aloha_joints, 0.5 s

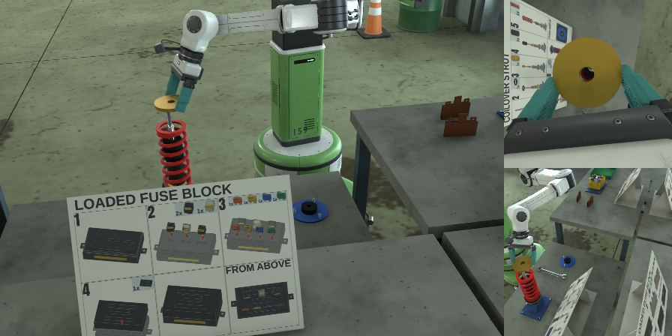R joints 27 106 96 103 95 64 -50, 515 -609 425, 5 -42 -91, -99 -10 -1, 92. Torso joints 374. Base. Camera 1956 -813 1079, -82 24 -53, 30 95 -4
[0.475, 1.845, 1.677, 1.799, 1.660, 1.116, -0.871, 0.98, 0.374, 0.000, 0.000, 0.000]

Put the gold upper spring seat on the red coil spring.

[0.504, 1.838, 1.683, 1.776, 1.668, 1.112, -0.868, 0.88, 0.374, 0.000, 0.000, 0.000]
